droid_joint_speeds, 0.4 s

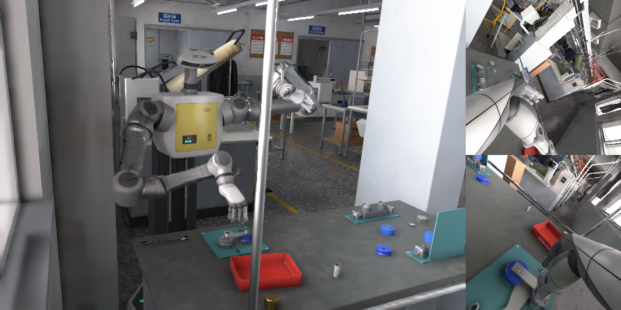R joints 46 38 -65 125 21 -98 86, 565 -84 86, 0 1 -100, 100 -7 0, 9, tips 17 33 122, 18 69 123, 7 47 80, -11 43 71. L joints 48 86 2 139 -113 79 -23, 503 233 523, 70 -70 -15, -64 -70 31, 104, tips 9 10 133, 25 -112 135, 7 -113 135, -11 -113 131. Torso joints 774. Camera 1575 -855 678, -78 57 -25, 58 81 4

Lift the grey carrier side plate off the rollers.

[-0.01, -0.11, 0.01, -0.02, -0.05, -0.23, 0.20, 0.92, 0.000, 0.000, 0.000, 0.000, 0.000, 0.000, 0.000, 0.000, 0.000, 0.000, 0.000, 0.000, 0.00, 0.00, 0.00, 0.00, 0.00, 0.00, 0.00, 0.00, 0.000, 0.000, 0.000, 0.000, 0.000, 0.000, 0.000, 0.000, 0.000, 0.000, 0.000, 0.000, 0.000]
